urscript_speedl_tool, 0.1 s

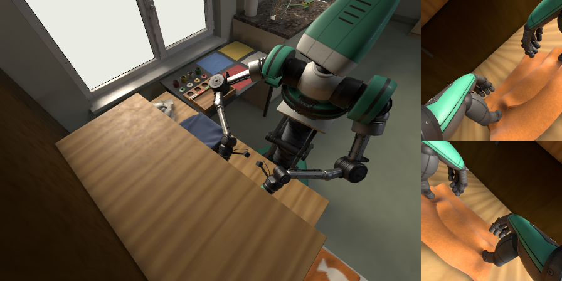R -5 912 386, -10 97 -24, -41 -26 -87, 47, tips 15 16 124, 21 78 125, 4 78 125, -13 78 121, -27 80 110. L 124 910 269, -22 96 -16, 77 27 58, 47, tips 15 -16 124, 21 -78 125, 4 -78 125, -12 -79 122, -27 -80 109. Base. Camera 949, -5 81 58, 100 6 0

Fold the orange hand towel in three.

speedl(in_tool([-0.015, 0.054, 0.017, -0.06, 0.00, 0.02]), a=5) # right
rq_move(134) # right
set_thumb([0.000, 0.000, 0.000]) # right
set_index([0.000, 0.000, 0.000]) # right
set_middle([0.000, 0.000, 0.000]) # right
set_ring([0.000, 0.000, 0.000]) # right
set_little([0.000, 0.000, 0.000]) # right
speedl(in_tool([-0.029, -0.057, 0.017, 0.04, -0.02, -0.03]), a=5) # left
rq_move(131) # left
set_thumb([0.000, 0.000, 0.000]) # left
set_index([0.000, 0.000, 0.000]) # left
set_middle([0.000, 0.000, 0.000]) # left
set_ring([0.000, 0.000, 0.000]) # left
set_little([0.000, 0.000, 0.000]) # left
set_base([0.000, 0.000, 0.00])
